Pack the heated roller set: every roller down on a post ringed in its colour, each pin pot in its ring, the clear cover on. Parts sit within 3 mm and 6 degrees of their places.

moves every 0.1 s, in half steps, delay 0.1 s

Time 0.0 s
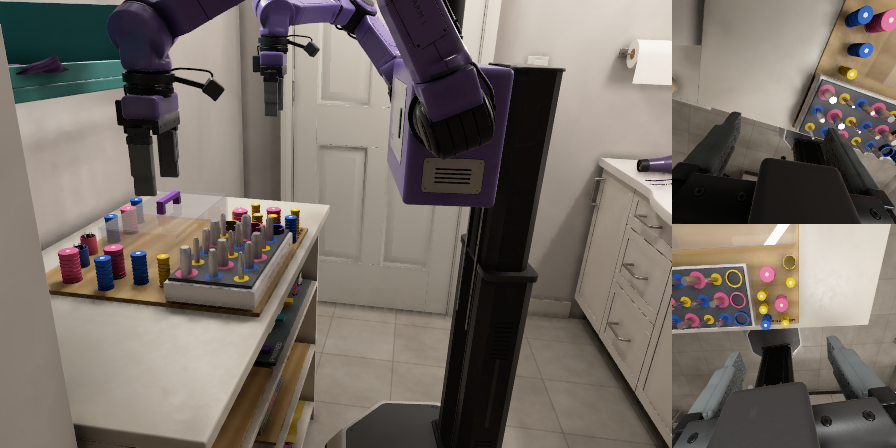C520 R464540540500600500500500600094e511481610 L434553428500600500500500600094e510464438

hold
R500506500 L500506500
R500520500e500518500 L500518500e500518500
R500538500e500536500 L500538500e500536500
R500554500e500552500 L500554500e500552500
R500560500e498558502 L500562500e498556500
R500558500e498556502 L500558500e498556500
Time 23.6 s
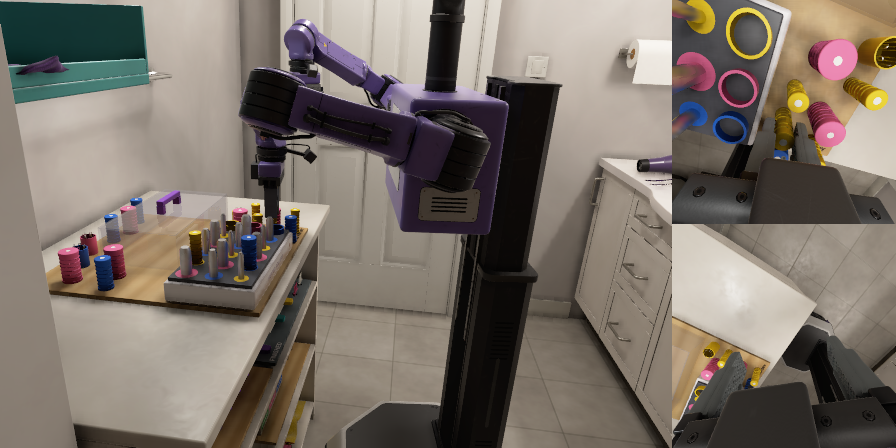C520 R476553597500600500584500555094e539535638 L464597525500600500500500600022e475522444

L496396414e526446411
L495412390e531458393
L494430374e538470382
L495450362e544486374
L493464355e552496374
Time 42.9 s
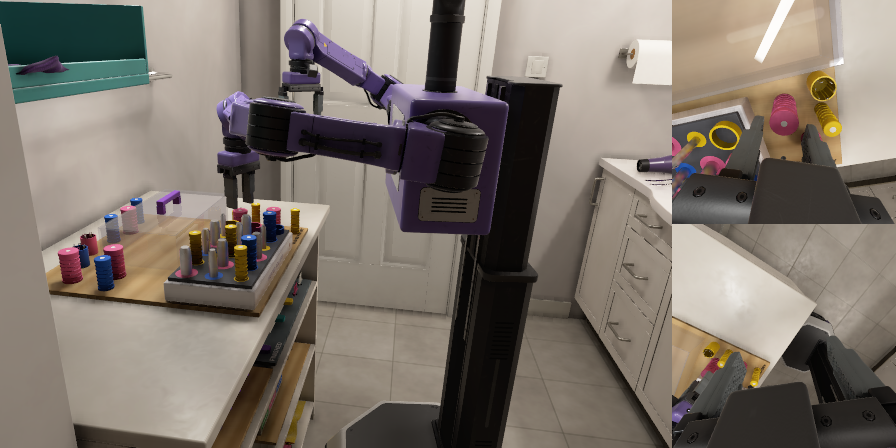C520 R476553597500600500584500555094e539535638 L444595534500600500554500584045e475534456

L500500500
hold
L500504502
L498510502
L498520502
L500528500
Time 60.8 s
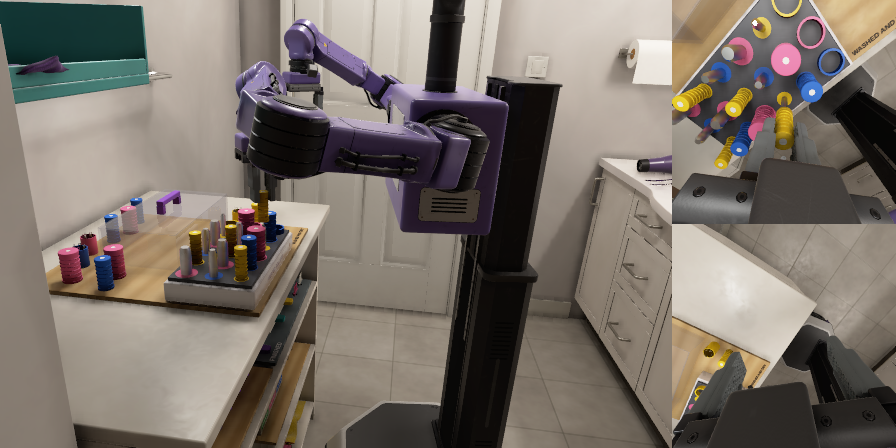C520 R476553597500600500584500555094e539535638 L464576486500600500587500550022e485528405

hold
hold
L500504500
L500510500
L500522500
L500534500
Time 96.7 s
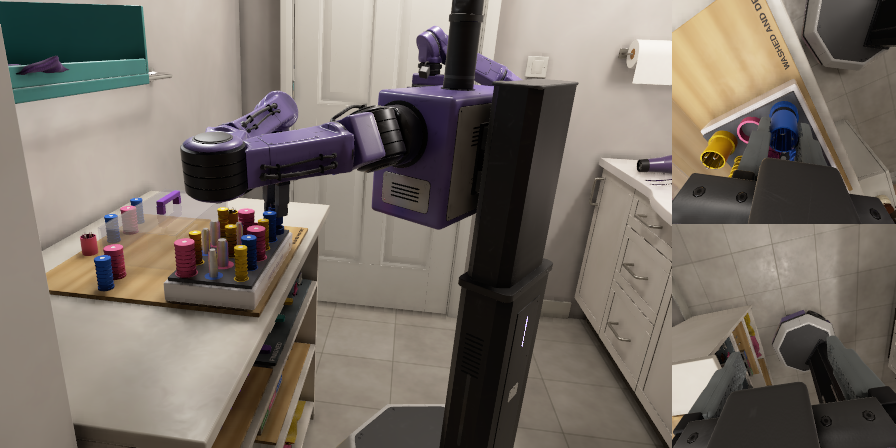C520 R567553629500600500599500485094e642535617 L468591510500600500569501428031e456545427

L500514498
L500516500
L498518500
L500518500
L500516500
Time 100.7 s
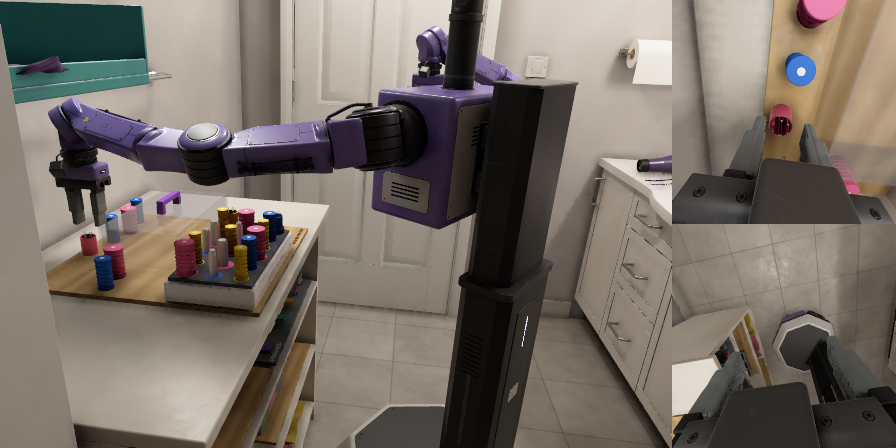C520 R567553629500600500599500485094e642535617 L369597500501600500598499482041e444548464

hold
hold
hold
L500506498
L500516496
L500528496
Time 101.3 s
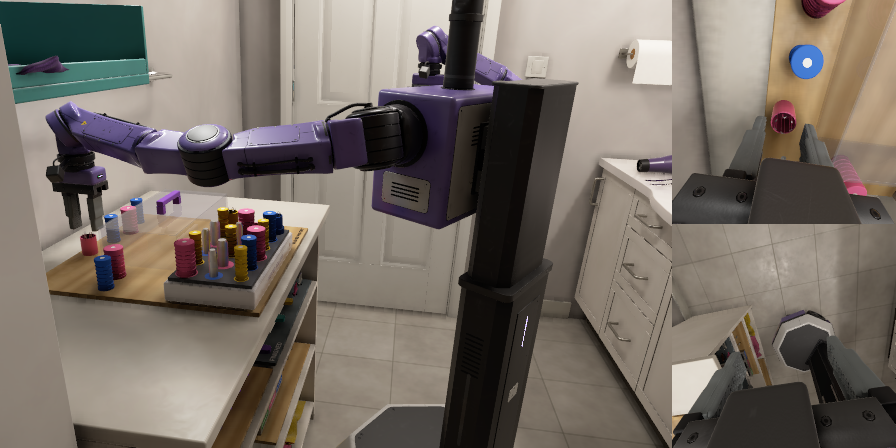C520 R567553629500600500599500485094e642535617 L368599498501600500598499482041e444549464

L500538498
L500540498
L500536500
L500524500
L500514500
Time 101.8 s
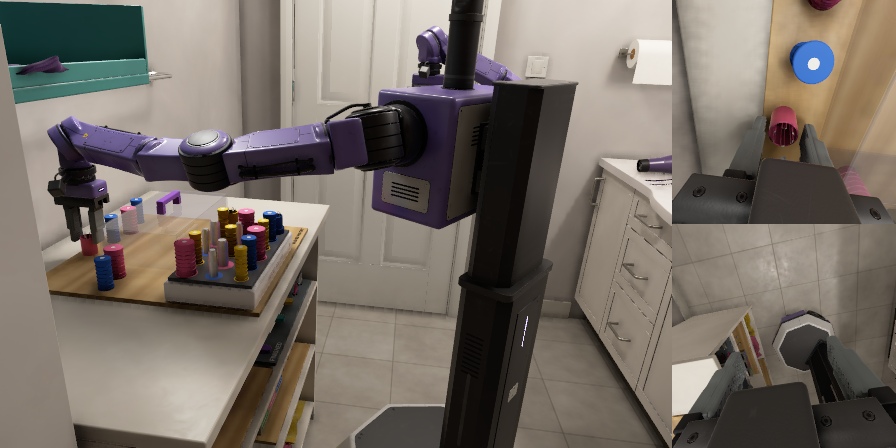C520 R567553629500600500599500485094e642535617 L368606497501600500598499482041e445551464

L500508500500500502500
hold
hold
L500500500500500500487
hold
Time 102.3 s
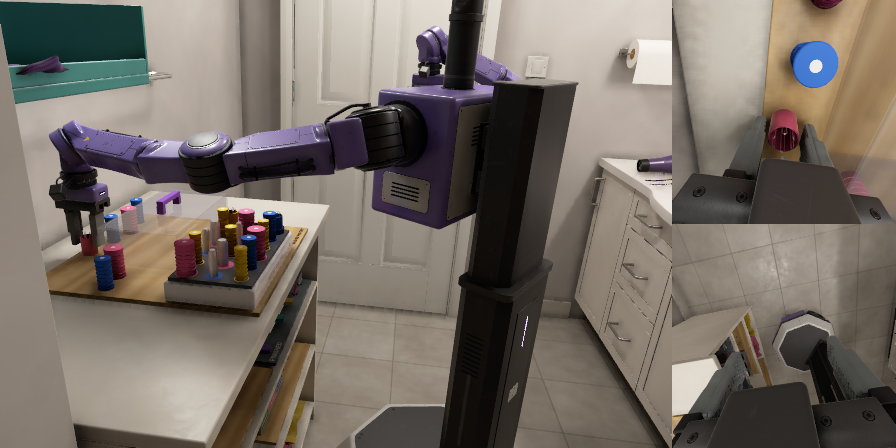C520 R567553629500600500599500485094e642535617 L368608497500600500598500482041e445552463

hold
L500498500500500500495
L500498500500500500495
hold
L500496500
L502480502
L504458508
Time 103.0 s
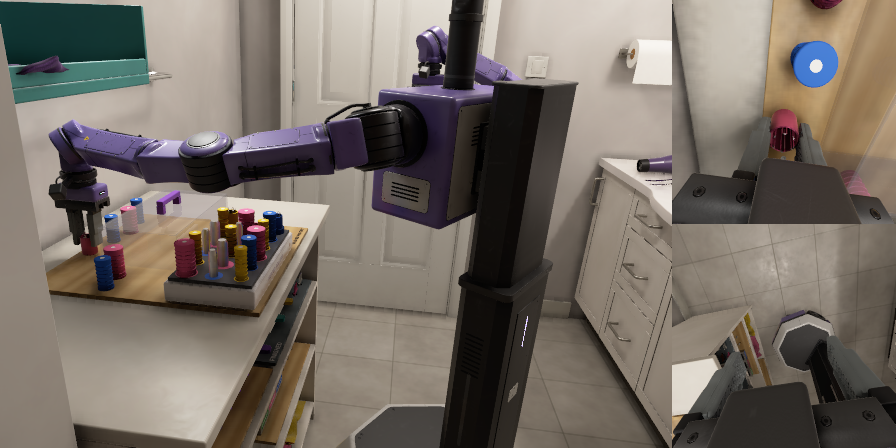C520 R567553629500600500599500485094e642535617 L368607497500600500598500482031e445552463

L511430525500498500500
L522412547
L537406572500494500500
L550412590500490500500
L565428601500484498500e497482516
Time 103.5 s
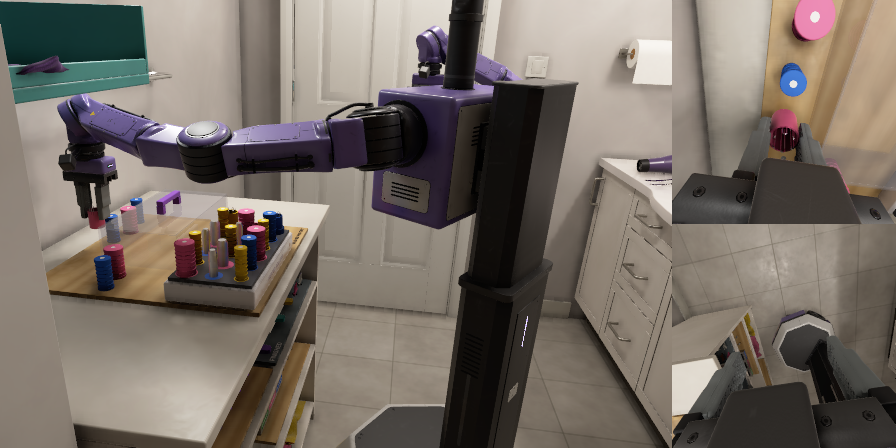C520 R567553629500600500599500485094e642535617 L371594504500600500599500483031e444547463

L579444606500480498500e499488512
L593454599500474498500e500492502
L606458587500470500500e501492488
L621460566500466498500
L632462544502464498500
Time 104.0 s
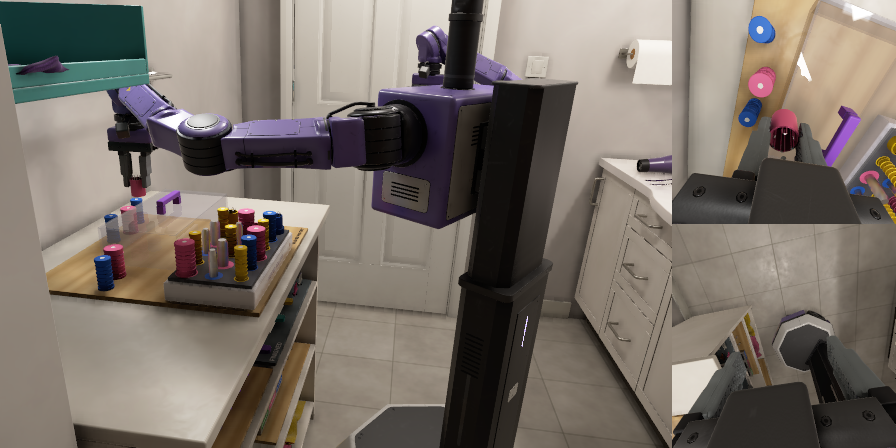C520 R567553629500600500599500485094e642534617 L389581525499600500600501500031e444544464

L641468519502462498500
L644476499500462498500
L647486481500460496500e513482427
L648496471500460496500e517488427
L644506461500462496500e521496427
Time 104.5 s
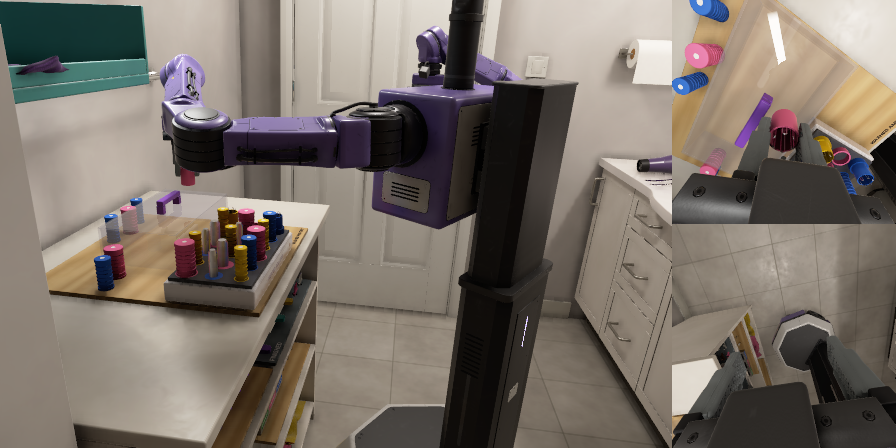C520 R567553629500600500599500485094e642535617 L418575528498600500596501527031e445540452

L642514455500464496500
L634524450500468496500
L627536448500472498500
L609550449498478498500
L586560452498486498500
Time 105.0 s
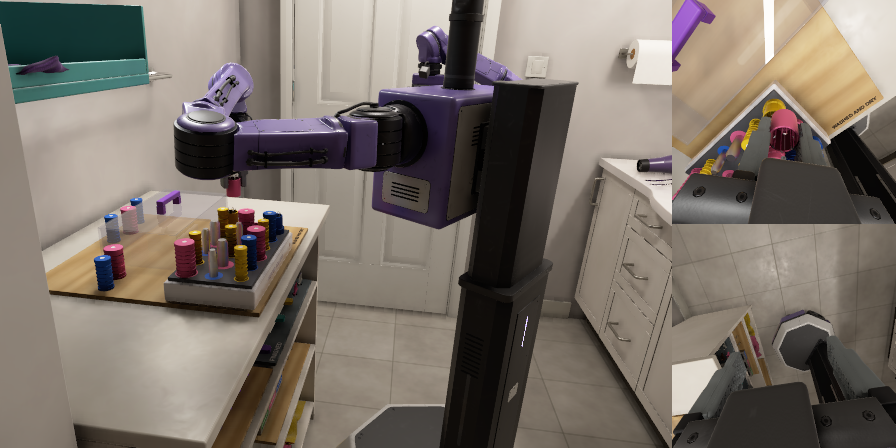C520 R567553629500600500599500485094e642535617 L446579518499600500587501549031e450539436

L558564463500496498500
L531558473500504498500
L513540487
hold
hold
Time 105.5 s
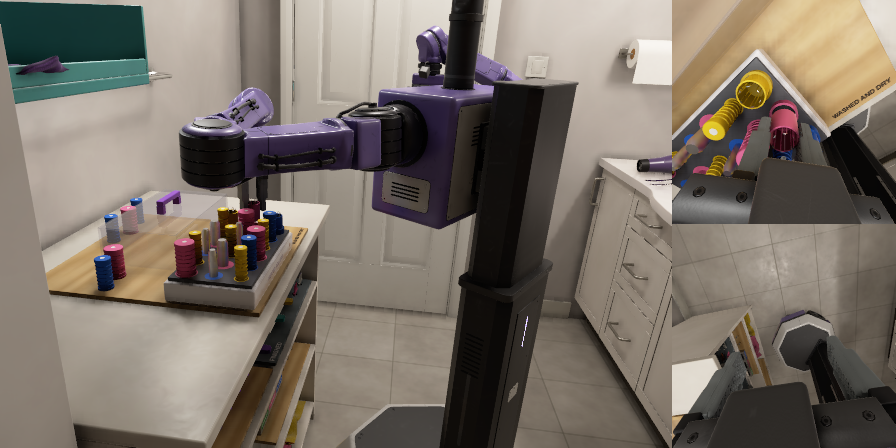C520 R567553629500600500599500485094e642535617 L455590512500600500586500550031e455540428

hold
hold
L500504498
L500508498
L500514498
L500516498
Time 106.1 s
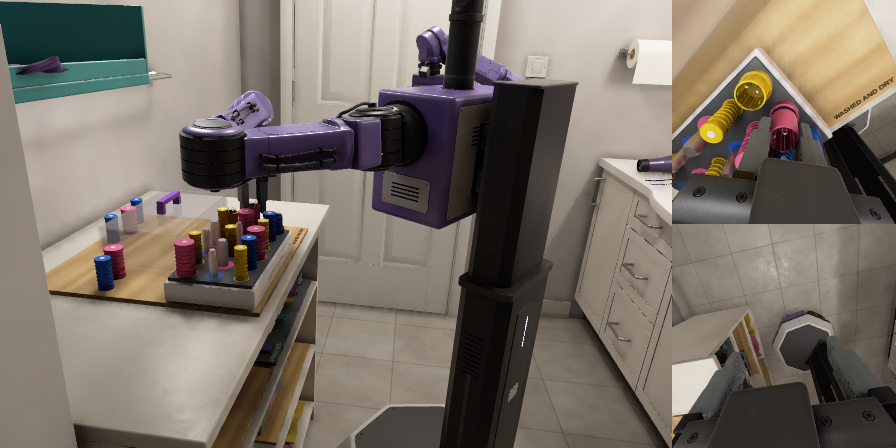C520 R567553629500600500599500485094e642535617 L455592511500600500586500550031e455540428

L500518498
L500520500
L502518500
L500514500
L500508500
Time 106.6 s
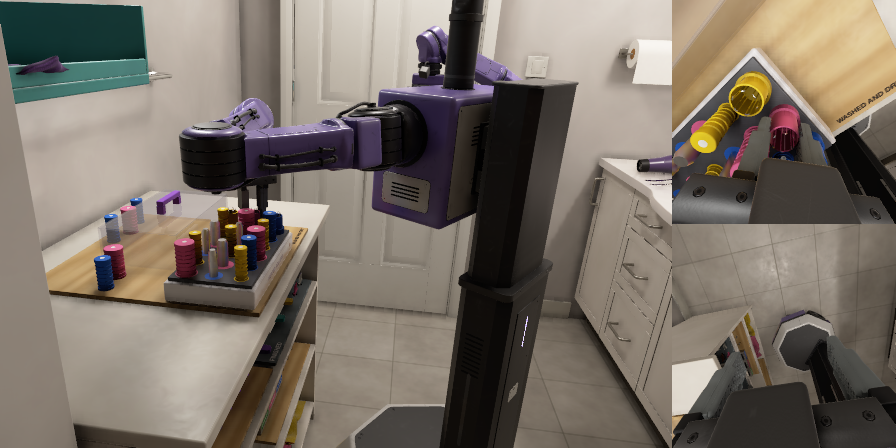C520 R567553629500600500599500485094e642535617 L455595511500600500586500550031e455541427

L500504500500500500510
L500500500500500500506
L500496500
L502480500
L502458500
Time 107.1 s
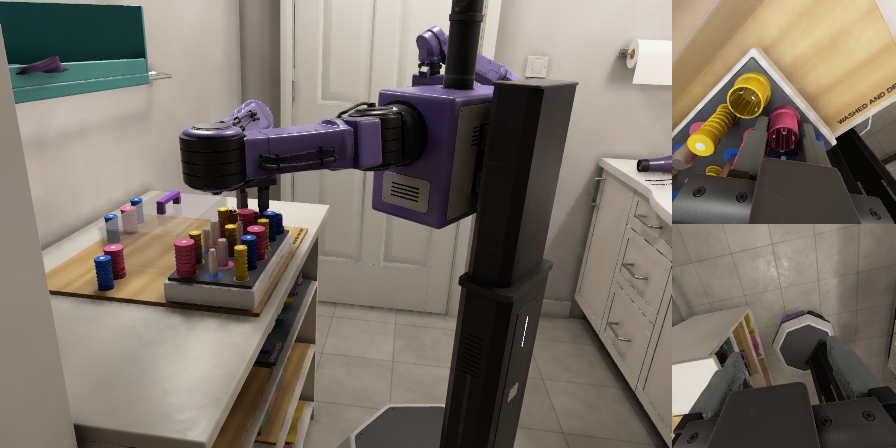C520 R567553629500600500599500485094e642535617 L455596511500600500586500550037e455541427

L496434498
L484424495
L457434488
L431454481
L405478471
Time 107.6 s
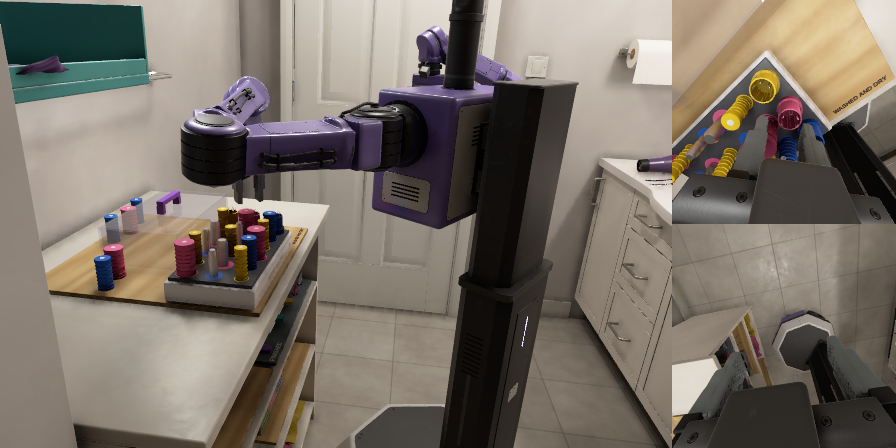C520 R567553629500600500599500485094e642535617 L452583510500600500586500550037e455539427

L395492469
L405502469
L427504477
L457504486
hold
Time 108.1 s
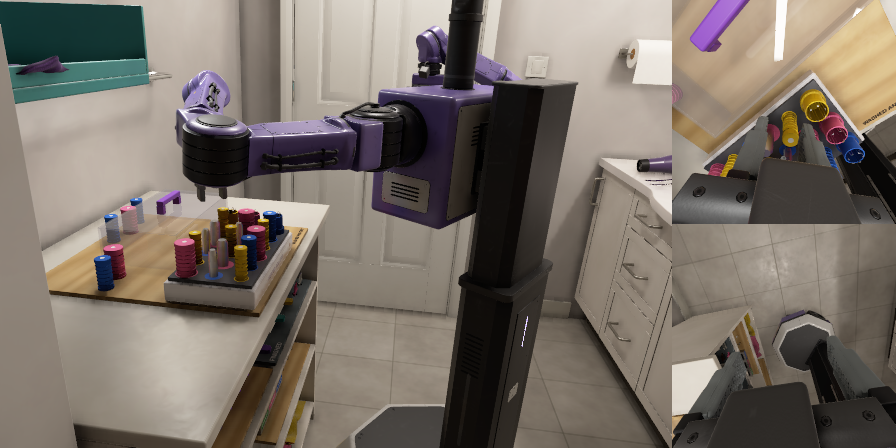C520 R567553629500600500599500485094e642535617 L433582505501600500586500550037e457538425

hold
L498500500
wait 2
B500500495
B500500481
R502500500 L502500502 B500500462
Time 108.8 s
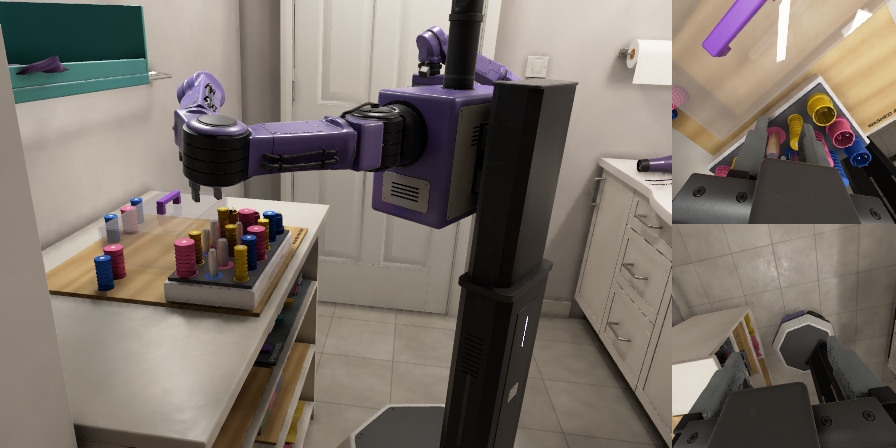C520 R567553629500600500599500485094e642535617 L432582505500600500587500550037e457538425

B500500446
L504498504 B500500441
R504500500 B500500445
B500500459
R498498498 B500500479
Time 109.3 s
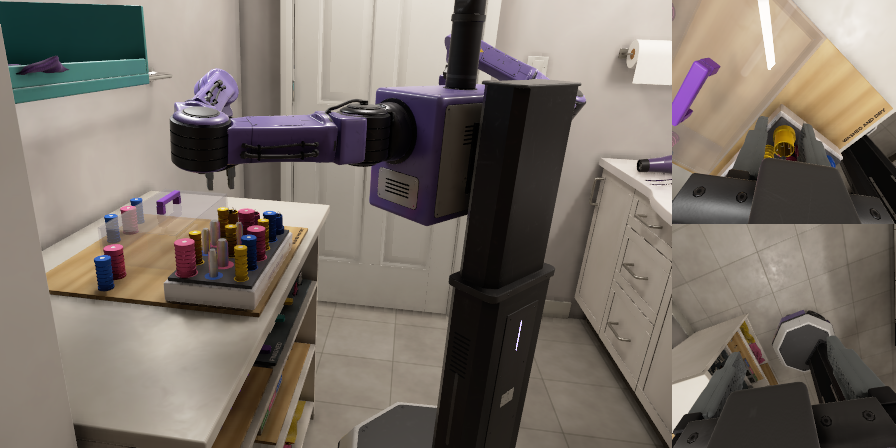C520 R590553628500600500595500468094e661535603 L435582529500600500594500535037e445538446

hold
L496502496
R496500500 L498500498
hold
hold
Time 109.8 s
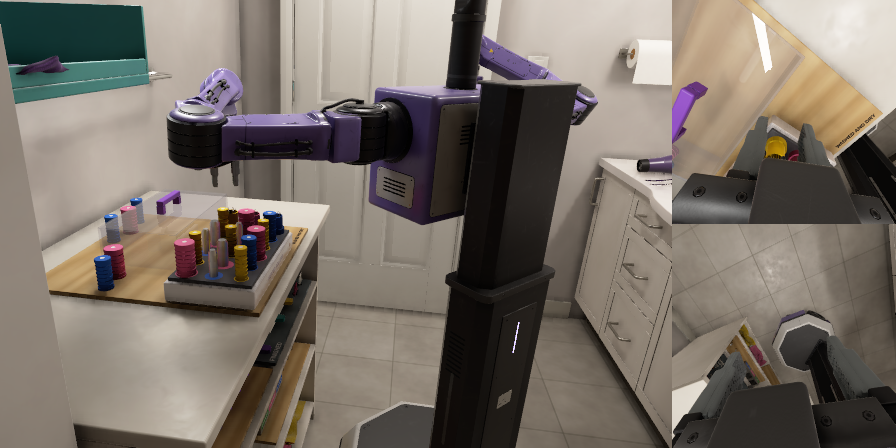C520 R594553627500600500594500465094e664535600 L435582533500600500595500531037e443538451

L500500500
hold
hold
L480498499500522500508
L458498498500544500500
L422498498500570500500
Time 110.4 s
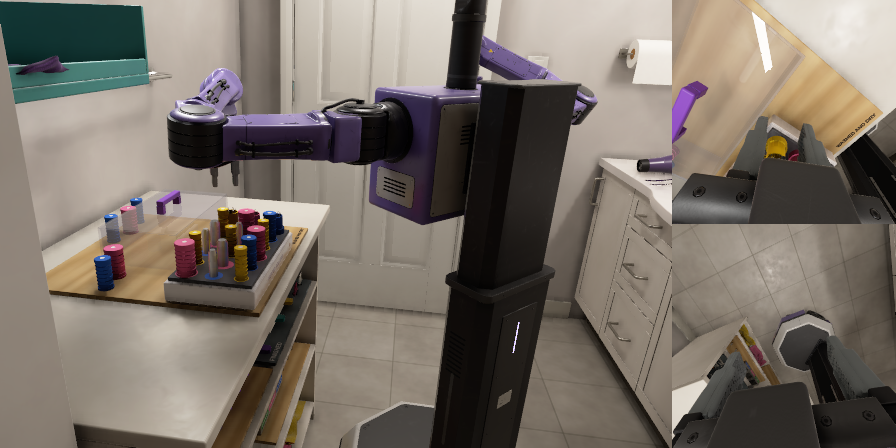C520 R594553627500600500594500465094e664534600 L435582533500600500596500529044e443538451

L396498497500584500500
L372500496500592500500
L360502495500594500500
L354506495500596500500
Re500500498 L352510493502596502500e483512555
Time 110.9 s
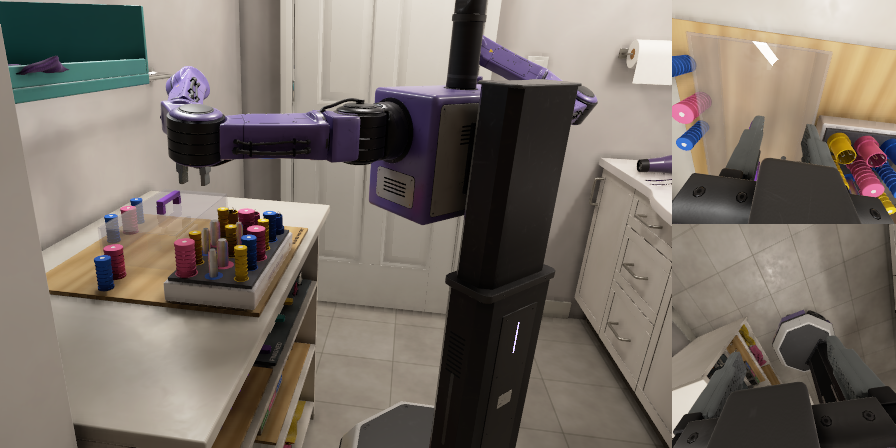C520 R594553627500600500594500465094e664535600 L414582533501600500596499473045e442538455

L354516493502596502500e483514563
L360526491502594502500e485518571
L378536492500586502500e489520572
L400546491500576504500
L436552493500550504500
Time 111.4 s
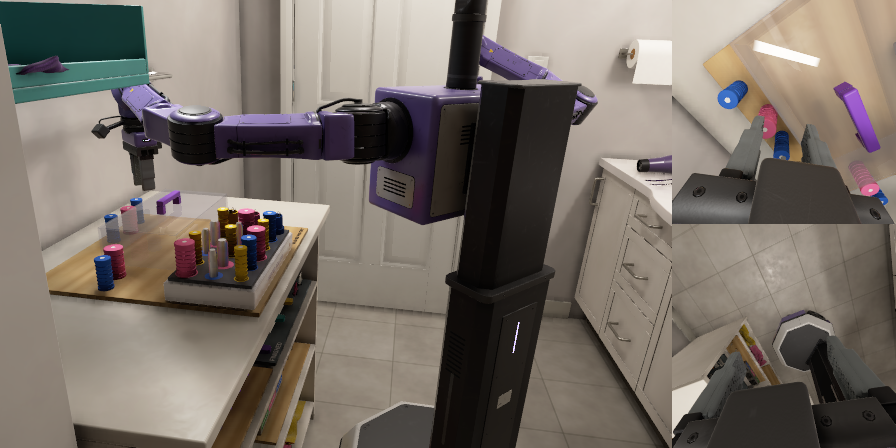C520 R594553627500600500594500465094e664535600 L385586532502600500559499419045e438541468

L466552492
L488538495
hold
hold
hold
